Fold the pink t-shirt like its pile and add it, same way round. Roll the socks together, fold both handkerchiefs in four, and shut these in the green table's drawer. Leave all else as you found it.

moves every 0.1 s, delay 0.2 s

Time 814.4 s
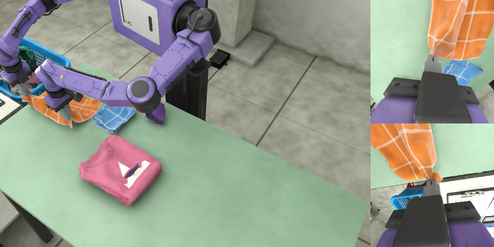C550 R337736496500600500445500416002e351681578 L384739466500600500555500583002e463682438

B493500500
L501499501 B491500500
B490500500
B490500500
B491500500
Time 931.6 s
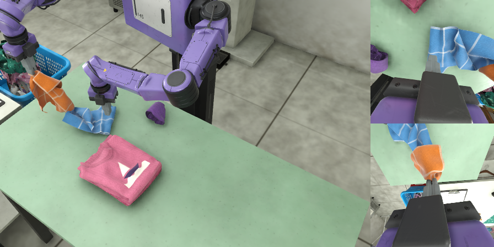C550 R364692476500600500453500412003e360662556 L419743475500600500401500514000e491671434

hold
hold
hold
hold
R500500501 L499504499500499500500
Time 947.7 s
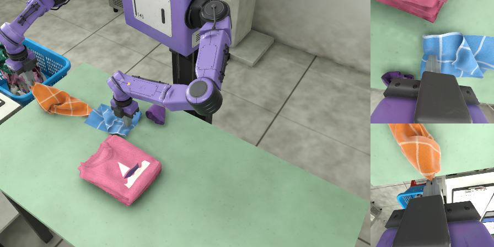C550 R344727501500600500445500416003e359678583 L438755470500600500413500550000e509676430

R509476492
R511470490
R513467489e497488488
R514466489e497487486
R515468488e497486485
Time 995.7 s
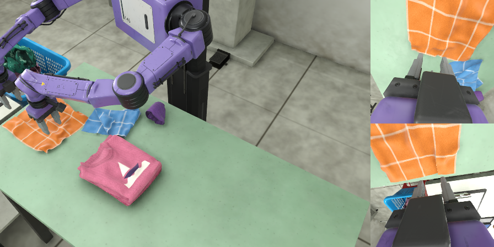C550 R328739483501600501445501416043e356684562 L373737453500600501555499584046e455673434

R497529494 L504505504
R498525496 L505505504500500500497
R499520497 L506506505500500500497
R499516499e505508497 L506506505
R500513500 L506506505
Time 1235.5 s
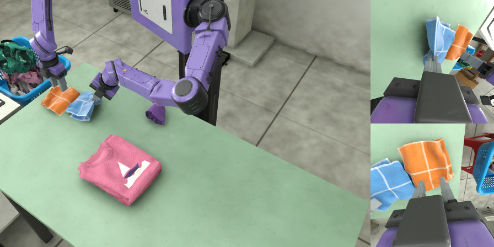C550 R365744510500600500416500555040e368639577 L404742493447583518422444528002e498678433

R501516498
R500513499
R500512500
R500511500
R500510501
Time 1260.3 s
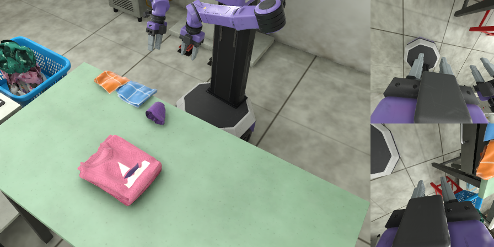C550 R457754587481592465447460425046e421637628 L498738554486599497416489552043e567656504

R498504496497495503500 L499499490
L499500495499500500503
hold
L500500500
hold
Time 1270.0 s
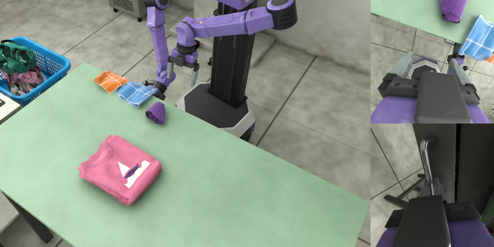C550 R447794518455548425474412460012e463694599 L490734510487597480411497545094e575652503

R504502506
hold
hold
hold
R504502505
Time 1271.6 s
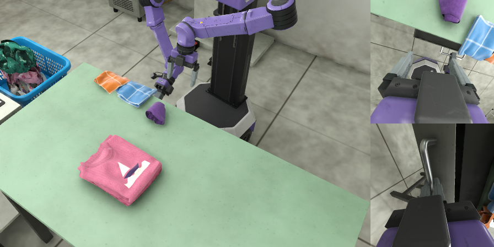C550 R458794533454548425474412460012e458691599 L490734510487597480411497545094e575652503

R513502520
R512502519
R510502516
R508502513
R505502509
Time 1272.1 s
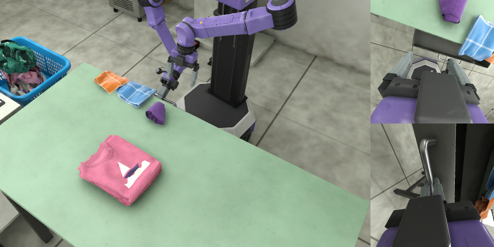C550 R464794542454548425474412460012e457692600 L490734510487597480411497545094e575652503

R503502505
hold
hold
R503502506
R506502510
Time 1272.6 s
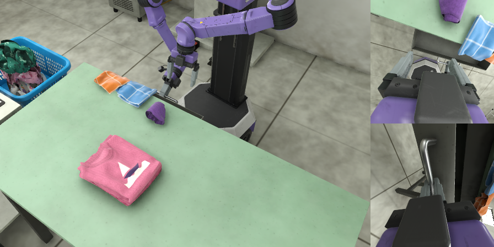C550 R465794544454548425474412460012e457692601 L490734510487597480411497545094e575652503

R510501515
R512501518
R513501520
R514501522
R514500522
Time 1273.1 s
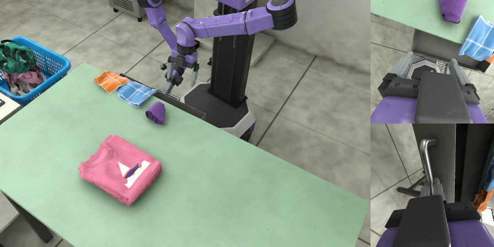C550 R469794550454548425474412460012e456693602 L490734510487597480411497545094e575652503

R514500521e497506506
R511500517
R509500514
R506500509
hold
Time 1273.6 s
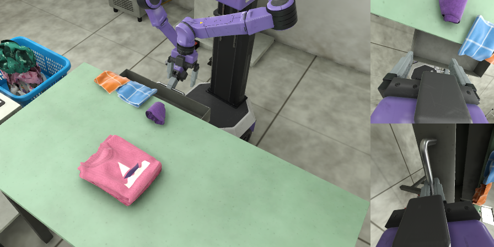C550 R474794558454548425474412460012e455696604 L490734510487597480411497545094e575652503

R501500502
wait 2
R502500504
R504500507
R507500511
R508500512e504501499
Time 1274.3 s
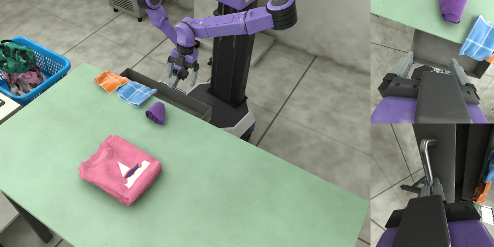C550 R475794559455548425474412459012e455697605 L490734510487597480411497545094e575652503

R508500512e506500497
R506500510e507498495
R504500507
hold
hold
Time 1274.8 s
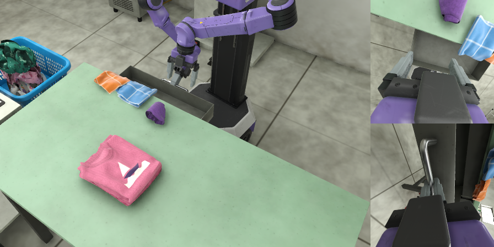C550 R478794564455548425474412460012e457697604 L490734510487597480411497545094e575652503

hold
R502500504
R505500507
R507500511
R508500512
R507500512
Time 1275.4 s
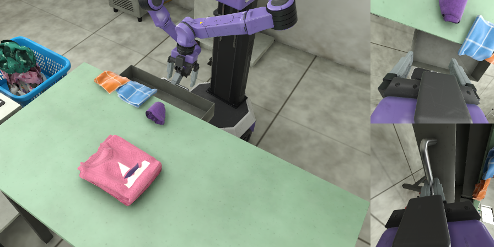C550 R479794565455548425474412460012e458698604 L490734510487597480411497545094e575652503

R506500510
R504500507
hold
hold
hold
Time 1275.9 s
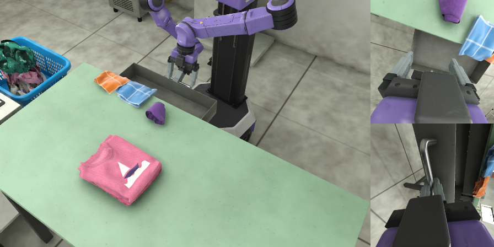C550 R482794569455548425474412459012e458700606 L490734510487597480411497545094e575652503

R502500503
R503500506
R505500509
R506500510
R506500509
R505500508
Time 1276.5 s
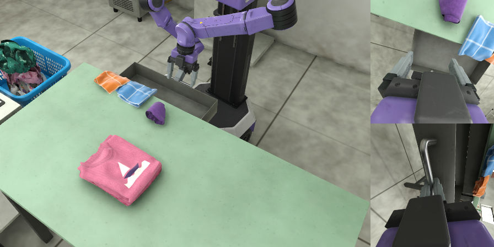C550 R483794571455548425474412459012e458701607 L490734510487597480411497545094e575652503

hold
R502500503
hold
hold
R502500504
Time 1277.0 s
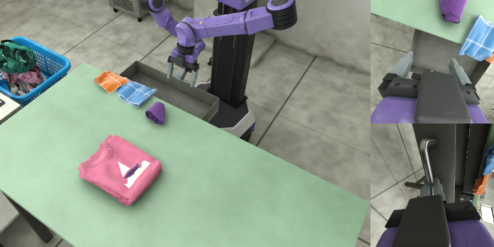C550 R485794573455548425474412460012e458702607 L490734510487597480411497545094e575652503

R504500506
R505500509
R506500509
R506500509
R505500508
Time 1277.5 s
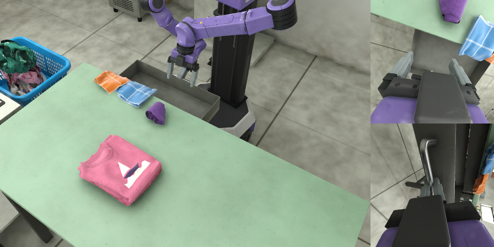C550 R486794576455548425474412459012e459703608 L490734510487597480411497545094e575652503

R503500506
R502500503
hold
hold
R500500501501498501490
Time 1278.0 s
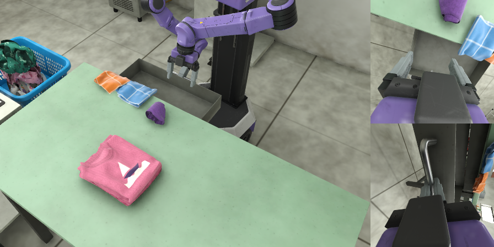C550 R488794578455548425474412459012e459704609 L490734510487597480411497545094e575652503

hold
R500500501501498501511
hold
hold
hold
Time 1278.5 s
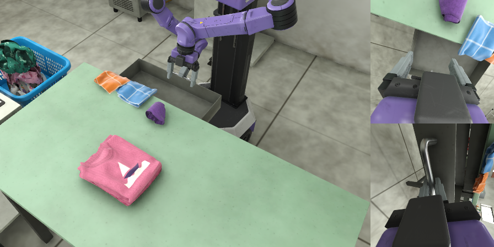C550 R488794578455549425474413459023e459704609 L490734510487597480411497545094e575652503

R500500499500500500512
hold
R500500500500500500505
R500499501
R501499502
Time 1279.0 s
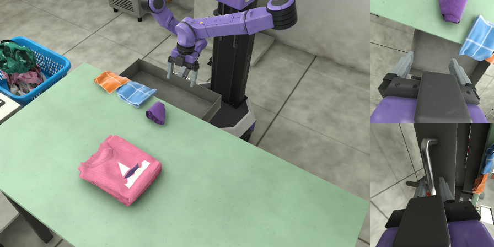C550 R488794578455549425475413458040e459704609 L490734510487597480411497545094e575652503

R503498505
R506497508
R507495512
R508493514
R508492514
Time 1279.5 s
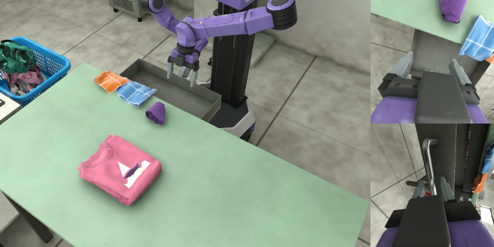C550 R489793580455549425475413458040e458704610 L490734510487597480411497545094e575652503

R508491512
R505490508e499499499
R501488505e498494495
R498484502500500500500
R495480502501501500500
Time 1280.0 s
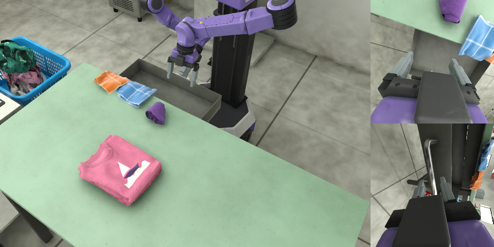C550 R492789585456549425475413458040e457705611 L490734510487597480411497545094e575652503

R493475502502501499500
R491473502503501499500
R490471501502501498500
R490472501502501499500
R491475501502501499500
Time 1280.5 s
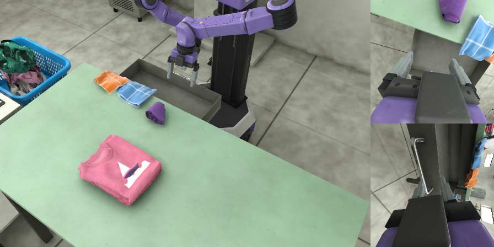C550 R489778586456552427473415456040e450698609 L490734510487597480411497545094e575652503

R493478500502501499500
R495486500
hold
hold
hold
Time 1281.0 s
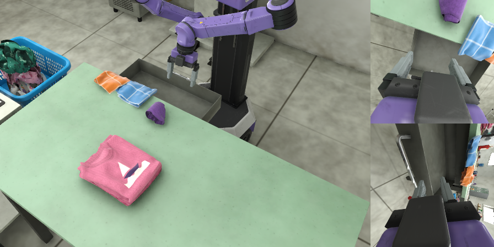C550 R486770587456555429471416454040e444691609 L490734510487597480411497545094e575652503

R494500496 L498500498
R488500492499500501503 L497500496
R481499488 L495500494e497504500
R477499486498500501500 L494501493501500499500
R474498484498500501500 L493501492
R472498483497500502500 L492501490
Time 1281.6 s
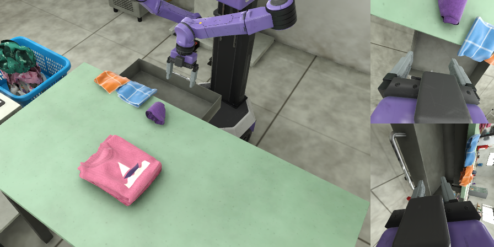C550 R482769584455554428472416455043e442687607 L489734508487597480411497545094e574653503

R470497483497501502500 L492501490
R470497482497501502500 L491501489501501500500
R469497482497501502500 L490501489
R470497483497501502503 L490501488501500499500
R471496484497501502500 L490501487501500499500
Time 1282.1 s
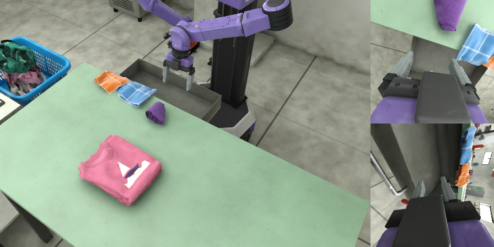C550 R469768576453549426474413459043e440678604 L485735504488598481411498546094e570654503

R473496486496501502509 L489501487e491505501
R474496487495500503500 L489501487501501499500e491506501
R476495488495500504516 L489501487
R476494488494500504500e500493498 L489501487501500499500
R476493488493501504507e503493495 L490501487501500500500
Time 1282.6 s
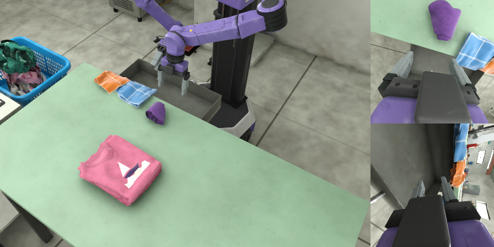C550 R456767569451542424477409465059e438673604 L480735498489598483411498546094e566655504

R475492488493501505500e504495495 L490501488501500500500
R476492489492501505507e504498496 L490501487501500500500
R476491489492500506500e503501498 L490501488
R477491490491500506507e504501497 L490501488501500499500
R478491491491501506500e505501496 L491501489
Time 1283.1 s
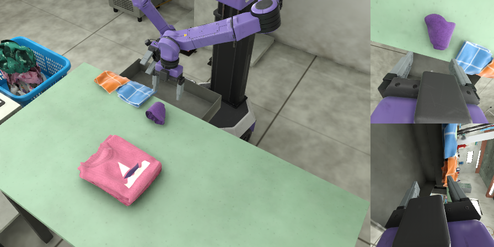C550 R445764564448530420483405475073e439671602 L476736492490598485411498546094e561657505

R480491491491501505507e507502495 L492501490
R482491492492501505500e504504498 L493501491500501500500
R483491493493500505507e500504501 L493500491501501500500
R486493495493500505500 L494500493
R488494496494500504500 L495500494
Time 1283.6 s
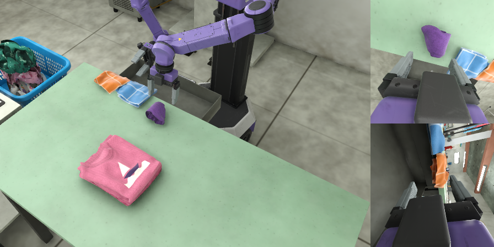C550 R435760559445515418491401488094e441671601 L472736488491599486412499547094e556658506

hold
L499500498
hold
hold
L499502498501499499500
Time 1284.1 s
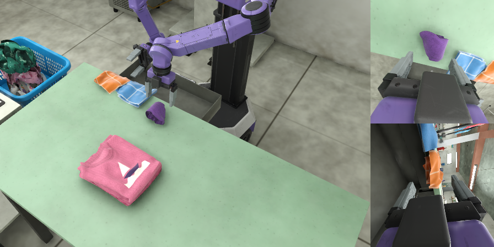C550 R432758558445507417496400494094e440673602 L470736486491599487412498547094e555659507

L497503495502498499500
L496506493503497498500
L495507491503497498500
L496508491503497498500
L496509492503498499500
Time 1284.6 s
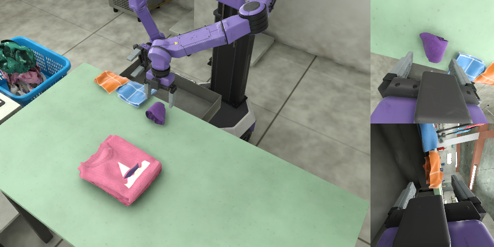C550 R432758558445507417496400494094e440673602 L469738484493599489411499545094e551661508

L497510495
L498511496501499500500
L498512497
L499515498
L499517499
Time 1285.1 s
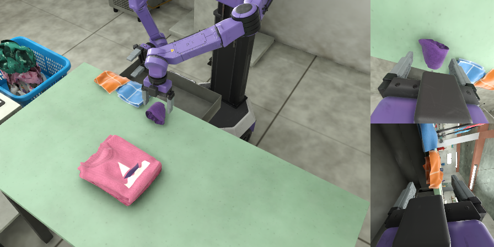C550 R432758558445507417496400494094e440673602 L468742481495600493409499542094e547664511

L499517499
L499518499
L500517499e495513504
L500515500
L500512500
